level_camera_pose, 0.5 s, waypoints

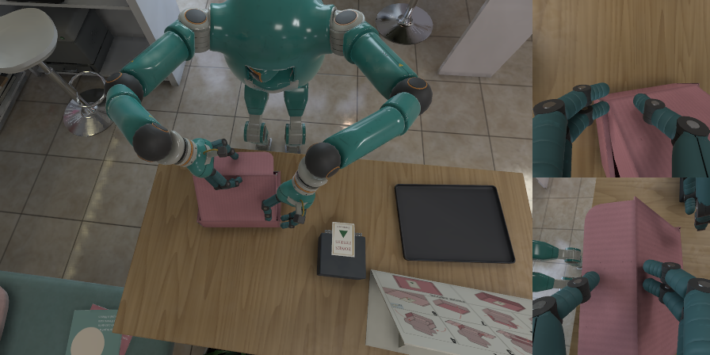R -121 687 298, 53 84 12, 3 12 -99, 48, tips 0 -33 146, 12 32 147, -12 32 147. L -12 751 180, -41 86 -30, -91 -38 17, 26, tips 0 22 146, 12 -21 146, -12 -21 147. Base. Camera 891, -5 93 37, 100 5 0
R470672325553584512503512401048t500500500i500500500m500500500 L497688295459586470409462517026t500500500i500500500m500500500 B500500500

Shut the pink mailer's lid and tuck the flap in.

R470672325553584511503511401048t500501500 L474697290459586469409462517025i500499500 B499500500
